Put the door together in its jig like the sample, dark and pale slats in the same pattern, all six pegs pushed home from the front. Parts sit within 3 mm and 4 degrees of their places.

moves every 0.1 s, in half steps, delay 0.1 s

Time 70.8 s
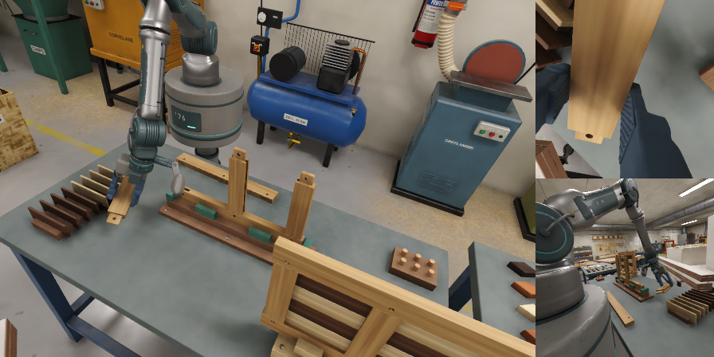C539 R414675425466594490594535507049e440538488

R513470515513472523500
R513474515515472524500
R511474517513472523500
R513474515513472523500
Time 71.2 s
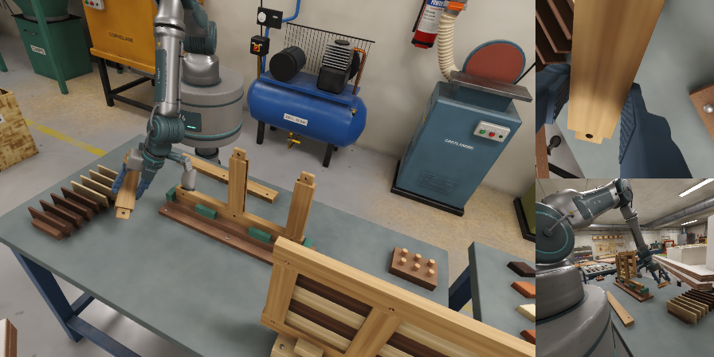C539 R416669427452587491583548529049e447535489

R511474517513472523500
R511476517513472523500
R513476515512472521500
R511476517512472521500
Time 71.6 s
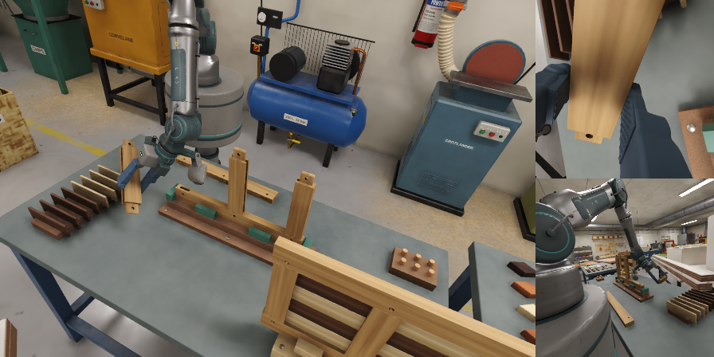C539 R419665430441580487566557550049e454534490

R511476514512472524500
R509476511512472524500
R509476511511472522500
R509476511511472522500
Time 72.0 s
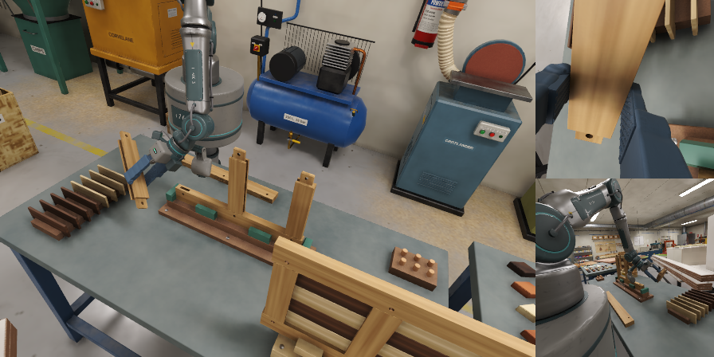C539 R422660432432570480543561567049e459532492

R512478511511472522500
R512478508511472522500
R512478508511472522500
R512478508509472524500
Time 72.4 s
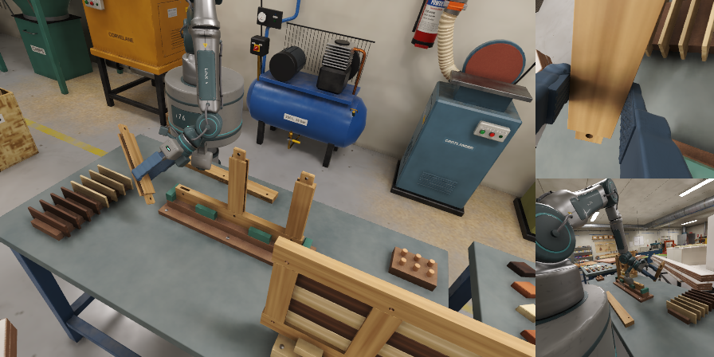C539 R424656434426561470518560578049e464532494

R515478509509472524500
R515480509509472524500
R516482507509472524500
R516482507508472522500
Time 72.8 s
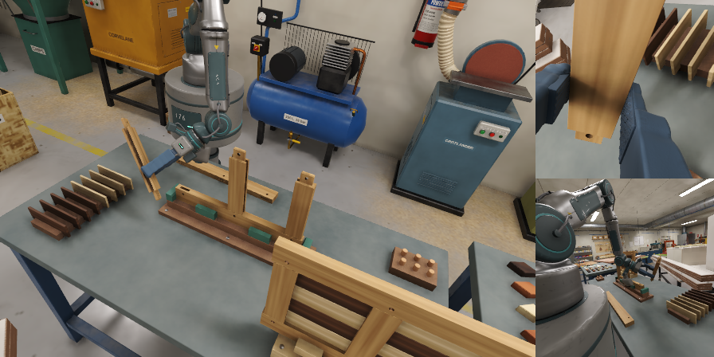C539 R428652435424550458491555583049e468532495

R519482508509470521500
R518482509508470522500
R516484507509472524500
R516486507509472524500
